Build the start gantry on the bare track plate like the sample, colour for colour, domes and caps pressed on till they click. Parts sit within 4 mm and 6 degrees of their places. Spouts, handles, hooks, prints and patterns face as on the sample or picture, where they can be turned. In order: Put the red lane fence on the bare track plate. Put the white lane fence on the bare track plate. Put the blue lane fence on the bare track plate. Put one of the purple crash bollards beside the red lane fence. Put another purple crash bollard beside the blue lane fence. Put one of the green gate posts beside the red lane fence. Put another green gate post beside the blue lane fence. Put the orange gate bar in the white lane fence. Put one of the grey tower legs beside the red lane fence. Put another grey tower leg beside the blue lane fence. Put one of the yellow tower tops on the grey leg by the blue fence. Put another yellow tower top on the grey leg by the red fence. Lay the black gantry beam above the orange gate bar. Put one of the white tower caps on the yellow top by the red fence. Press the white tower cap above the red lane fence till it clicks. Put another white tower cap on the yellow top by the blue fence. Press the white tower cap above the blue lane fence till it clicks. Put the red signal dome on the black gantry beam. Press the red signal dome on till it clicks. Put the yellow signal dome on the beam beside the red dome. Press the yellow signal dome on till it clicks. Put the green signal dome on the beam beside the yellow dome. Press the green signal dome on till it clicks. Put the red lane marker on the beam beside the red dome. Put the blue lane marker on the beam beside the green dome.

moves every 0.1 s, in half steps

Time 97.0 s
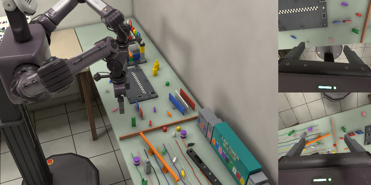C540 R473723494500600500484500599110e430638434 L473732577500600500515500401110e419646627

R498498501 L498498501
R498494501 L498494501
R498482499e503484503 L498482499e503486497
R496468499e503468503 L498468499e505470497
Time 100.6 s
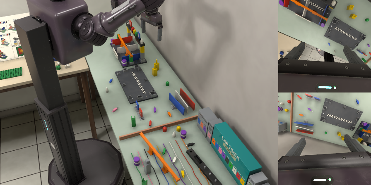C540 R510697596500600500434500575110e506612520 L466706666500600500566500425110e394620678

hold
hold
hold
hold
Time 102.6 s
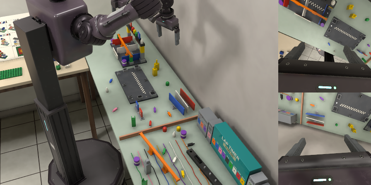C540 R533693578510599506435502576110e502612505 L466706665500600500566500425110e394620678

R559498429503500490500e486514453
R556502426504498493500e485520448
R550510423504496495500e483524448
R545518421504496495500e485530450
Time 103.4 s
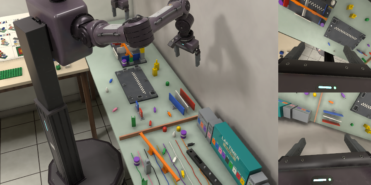C540 R552705546515598514430500571110e494628480 L466706665500600500566500425110e394620678

R504566454503490503500e499556473
R495572465503488505500e503558480
R487578480502486507500e508564488
R481580493502482507500e512568495
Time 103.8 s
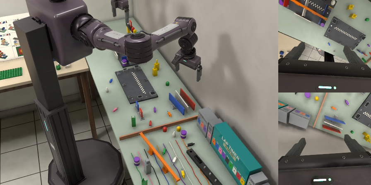C540 R552722540508598518423495563110e494641475 L466706665500600500566500425110e394620678

R478578506502478507500e516572500
R474576520501474504500e522568510
R471574529499470504500
R472570536499468504500
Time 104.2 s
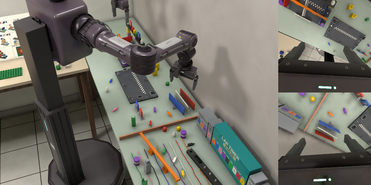C540 R547739544500598520411491545110e498654477 L466706665500600500566500425110e394620678

R472562540498466501500e529556531
R472554542496464501500e530538535
R476546543496464499500e532532542
R479540540494464498500e528528541
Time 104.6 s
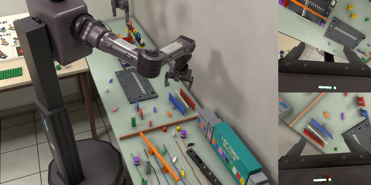C540 R542752554494599516402491520110e504663484 L466706665500600500566500425110e394620678

R480536536495464496500e528524543
R485528533493466496500e526518542
R488522530493468496500e526510542
R493516525493470494500e522506539
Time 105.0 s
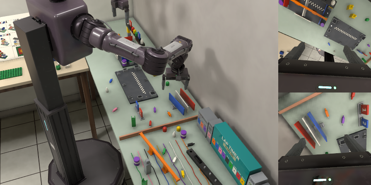C540 R540758561494599509400495493110e509667492 L466706665500600500566500425110e394620678

R497514520491472493500e519504536
R496510515491476493500e518500534
R498506514493478494500e515498529
R501504511495482495500e513496527
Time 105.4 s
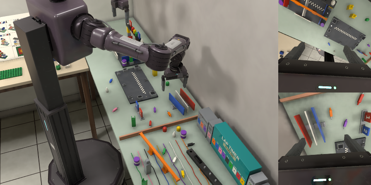C540 R540761565497600503403498475110e513666499 L466706665500600500566500425110e394620678

R502502507495486495500e511494522
R501500504495490496500
R499498502497492497500
R498498501
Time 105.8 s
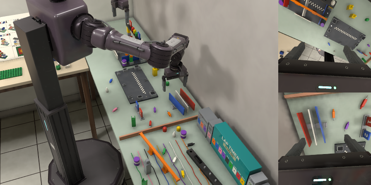C540 R540761566500600500405500468110e514666502 L466706665500600500566500425110e394620678

R498498501
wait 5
R494496500
hold
hold
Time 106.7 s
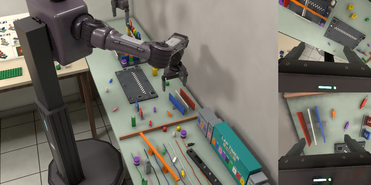C540 R540761566500600500405500468110e514666502 L466706665500600500566500425110e394620678

hold
R505506504500500500460 L494512507e502498499
R516516509500498500460 L489524516500502500500e501504502
R526526511500496500460 L484536527e495514509
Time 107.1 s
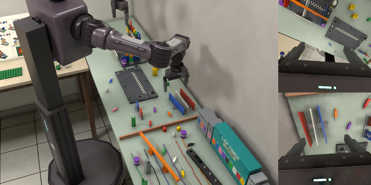C540 R543763567500600500406500467110e515666504 L465710667500600500565500424110e394620678

R534530513501496498500 L480544536500504500500
R541534517501496498500 L472550550500506500500
R547536519501494498460 L469552562501506498500
R547534519501494498460 L462552570501506498500
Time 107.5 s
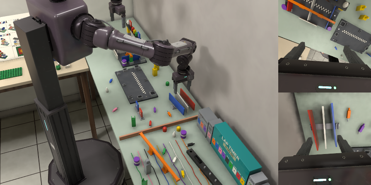C540 R553772571500600500407500463063e517670513 L459721679500600500562500421110e389626682

R543530518501494498460 L460550578500508500500
R536526514500496500463 L457548580500508500500
R526524509500496500500 L459546580500508500500e476542518
R515520506501498498500 L460548578500508500500e481546518
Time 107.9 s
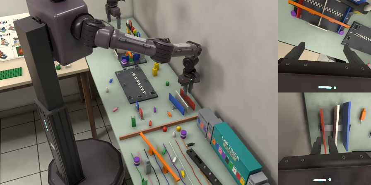C540 R561778574500600500408500460019e518674523 L451732697500600499557500418110e383633686

R506516502 L459550574500508500500e486548515
R500508500 L465548567502508499500
L470548558502506499500e500540508
L477544546500504500500e502540507
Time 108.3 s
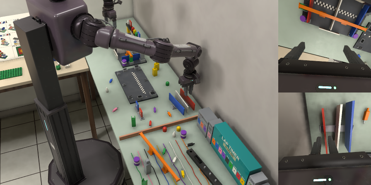C540 R562780574501600500408501460019e518675525 L444744712500600500552500415110e379642689

L481542532500504500500
L488534522
L492526514
R497498497 L494512507
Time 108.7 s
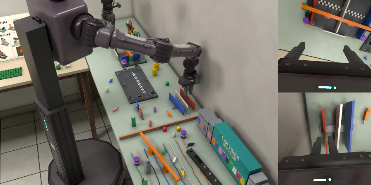C540 R562780574501600500408501460019e518675525 L441751717500600500551500414110e380648690

L496502501
hold
hold
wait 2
L497496497
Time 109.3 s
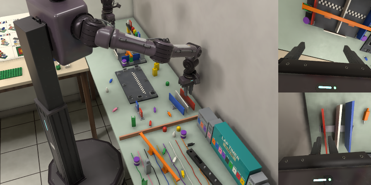C540 R561780574501600500408501460019e518675524 L441751717500600500551500414110e380648690

R499498498
hold
hold
hold
R496510501
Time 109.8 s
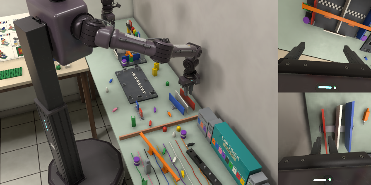C540 R562780574501600500408501460019e518675524 L441751717500600500551500414110e379648690

R496520501
R496524499
R498524499
R498522499
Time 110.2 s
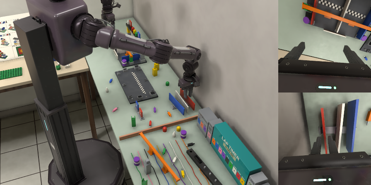C540 R561785574501600500408501460019e517678527 L441751717500600500551500414110e379648690

R498514499
R498506499
R497500497
hold
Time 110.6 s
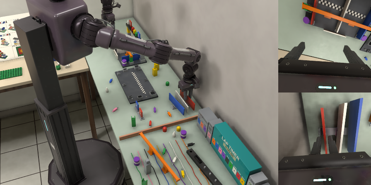C540 R561788574501600500408501460019e516679528 L441751717500600500551500414110e379648690

hold
R498498499500500500481
hold
hold
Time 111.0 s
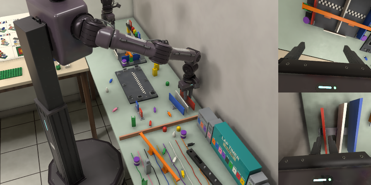C540 R561788574501600500408501460019e516679528 L441751717500600500551500414110e379648690

hold
hold
hold
hold
hold
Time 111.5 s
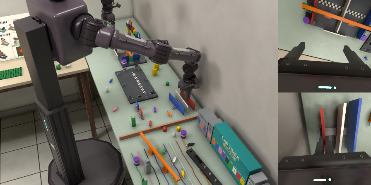C540 R561788574500600500408500460004e516679528 L441751717500600500551500414110e379648690

hold
hold
R498484499
R498470499
R498454499
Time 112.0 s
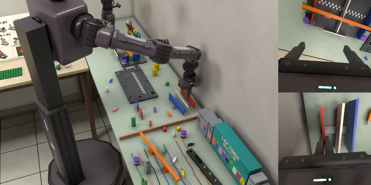C540 R561784574501600500408501460004e517678527 L441751717500600500551500414110e379648690

R491444502500496500500e506472485
R472440517500488500500e507468489
R455446535500480500500
R441464548500472500500
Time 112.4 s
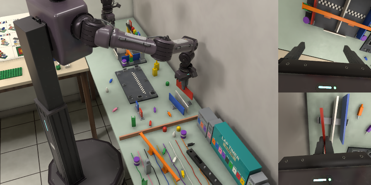C540 R555772580501600501413501450004e518671522 L441751717500600500551500414110e379648690

R430480558500466500500
R427492561500464500500
R427496561499464502500
R427500561499464502500
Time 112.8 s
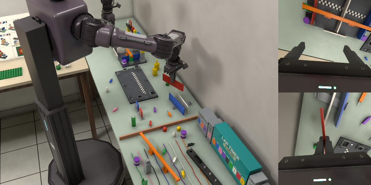C540 R539770594500600500431501428004e519671527 L441751717500600500551500414110e379648690

R427502561500464500500
R428502559500466500500e498504553
R428502559500466500500e496502559
R430502560500466500500e492506560
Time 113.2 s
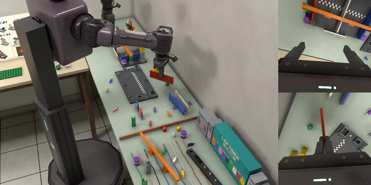C540 R523771608500600500452500412004e518672538 L441751717500600500551500414110e379648690

R428504559500464500500e488508567
R428504559500464500500
R430504560502466501500
R430506560502466501500
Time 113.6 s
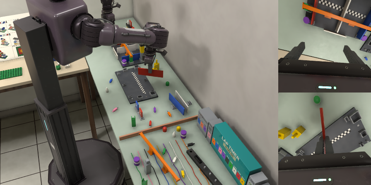C540 R507772621500600501478501402004e515674551 L441751717500600500551500414110e379648690

R428506559500464500500
R428506559500464500500
R430506558500466500500
R431508554500466500500
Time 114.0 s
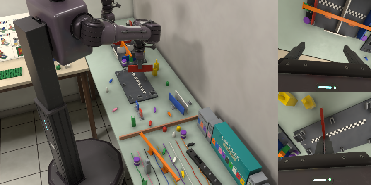C540 R491774635500600500506500400004e508676567 L441751717500600500551500414110e379648690

R434508552500468500500
R441510548502472501500
R449512542502474501500
R460516533500478500500
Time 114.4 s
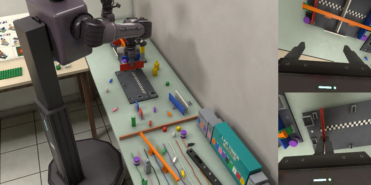C540 R479777646500600500527500404004e498678579 L441751717500600500551500414110e379648690

R468518525500484500500
R480520513502492499500
R491518504502496499500
R499510498
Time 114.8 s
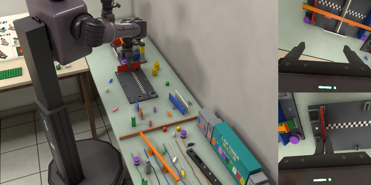C540 R475782649500600500533500406004e492680584 L441751717500600500551500414110e379648690

R501502496
hold
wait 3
R501498496
R502498494
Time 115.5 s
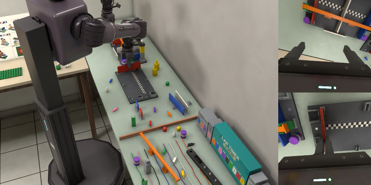C540 R475782649500600501533500406004e492680584 L441751717500600500551500414110e379648690

hold
hold
hold
R499502498
R498506499
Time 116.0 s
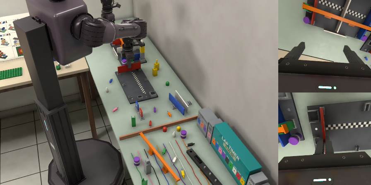C540 R475783649501600500533500406004e492680584 L441751717500600500551500414110e379648690

R499508498
R499508498
R499512496
R499516496
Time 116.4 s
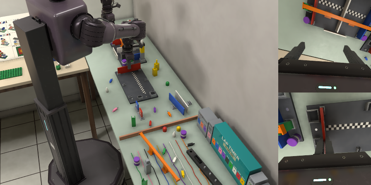C540 R475785649501600501533500406004e491681585 L441751717500600500551500414110e379648690

R501518496499500502500
R501514496
R501512496
hold
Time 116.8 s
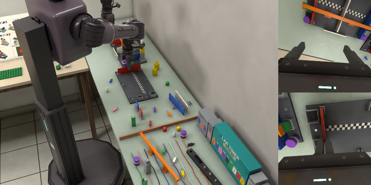C540 R475786649500600500533500406004e489683585 L441751717500600500551500414110e380648690

hold
R501506496500500500515
R501500496
R501498498
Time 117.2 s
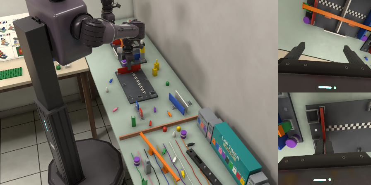C540 R475786649500600500533500406004e489682585 L441751717500600500551500414110e380648689

hold
R499496496
R497494495
R499482496
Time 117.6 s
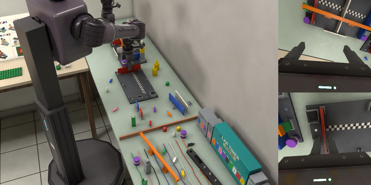C540 R475786649500600500533500406019e490682585 L441751717500600500551500414110e379648690

R501468496e508478502
R506454493500504500500
R511448484500508500500
R528462464500518500500
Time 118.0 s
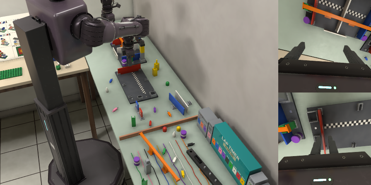C540 R477776647500600500529500404019e495677583 L441751717500600500551500414110e379648690

R548478447500528500500
R559490435500532500500
R560494433500534500500
R560496433500536500500
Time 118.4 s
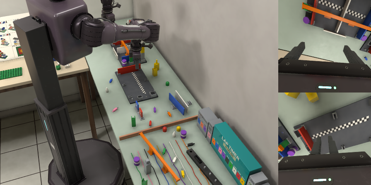C540 R490774634500600500503500400019e506676569 L441751717500600500551500414110e379648690

R559498435500536500500
R560500433500534500500
R560500433499534502500
R560498433499536502500
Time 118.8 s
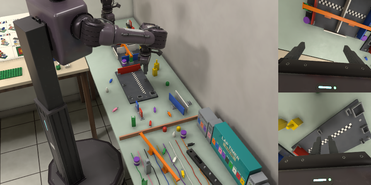C540 R504774620500600500476500403019e514676553 L441751717500600500551500414110e379648690

R560498433500536500500e520490443
R560500433500534500500
R562500434500534500500
R560500433498534499500
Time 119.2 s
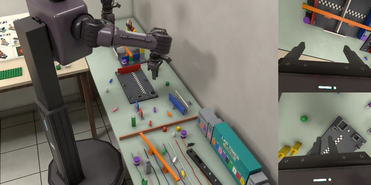C540 R518774605500600500451500413019e518675539 L441751717500600500551500414110e379648690

R560500433498536499500
R559500435500536500500
R559500435500534500500
R559500435500534500500
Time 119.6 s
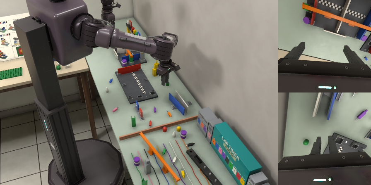C540 R531774591500600500429500430019e518674526 L441751717500600500551500414110e379648690

R559500435500536500500
R559502437500534500500
R554504440500532500500e498492477
R548504445501530498500
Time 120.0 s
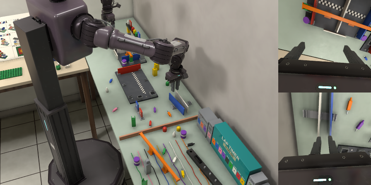C540 R545775577500600500413500451019e517672518 L441751717500600500551500414110e379648690

R544506454501526498500
R533510461500520500500
R525514468500516500500
R515518481500510500500
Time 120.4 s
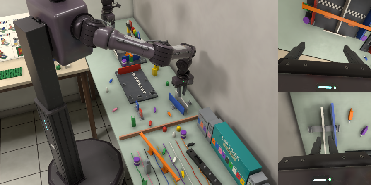C540 R552778569500600500407500464019e517672514 L441751717500600500551500414110e379648690

R506518493
R499512498
hold
hold
hold
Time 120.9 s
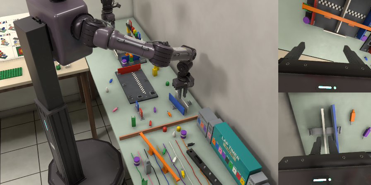C540 R552780569500600500406500465019e517674515 L441751717500600500551500414110e379648690

hold
hold
R498498501
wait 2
R498498499
hold
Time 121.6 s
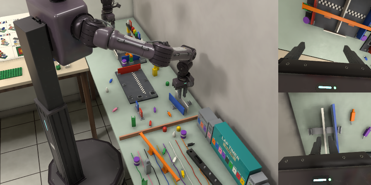C540 R552780569500600500406500465019e517674515 L441751717500600500551500414110e379648690

R498500499
R498508499500502500500
R498518499
R498524499
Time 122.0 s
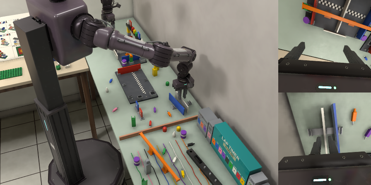C540 R553783569499600500406500465019e517675516 L441751717500600500551500414110e379648690

R496524499
R496520499
R498514499
R497506497
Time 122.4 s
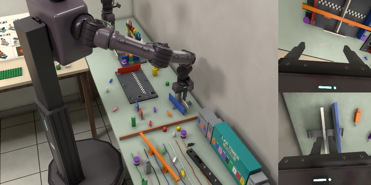C540 R552788569499600500406500465019e516677518 L441751717500600500551500414110e379648690

R496500499
hold
R498498499
R498498499501500498481
hold
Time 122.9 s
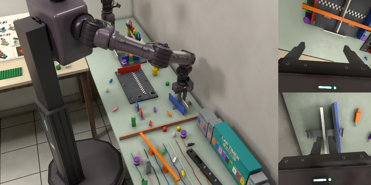C540 R552788569500600500406500465019e516677518 L441751717500600500551500414110e379648690

R499498498500500500500
hold
hold
hold
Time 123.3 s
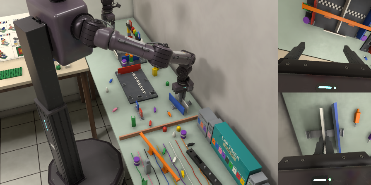C540 R552788569500600500406500465004e516677518 L441751717500600500551500414110e379648690

hold
hold
hold
hold
R498486499
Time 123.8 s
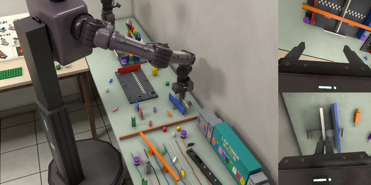C540 R552787569500600500406500465004e516677518 L441751717500600500551500414110e379648690

R498470501
R498454501500498500500
R491444502500494500500
R475442514500486500500
